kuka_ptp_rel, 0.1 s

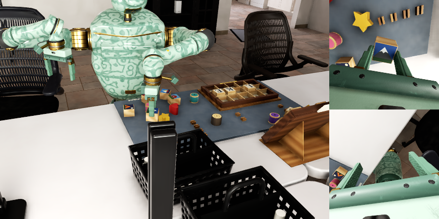R joints 123 74 -77 133 -119 135 -137, 397 -304 195, 1 0 -100, -51 -86 0, 110. L joints 124 18 -105 82 135 -98 -13, 599 71 111, 1 0 -100, 97 -25 1, 47. Torso joints 144. Base. Camera 1599 -49 681, -86 15 -49, 15 99 3

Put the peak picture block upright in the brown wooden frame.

R: PTP_REL {A1 -0.06, A2 -0.06, A3 -0.02, A4 -0.01, A5 -0.02, A6 -0.04, A7 0.06}
L: PTP_REL {A1 0.73, A2 5.22, A3 0.28, A4 6.53, A5 -0.82, A6 -0.07, A7 -1.10}
L: GRIP(37.0)
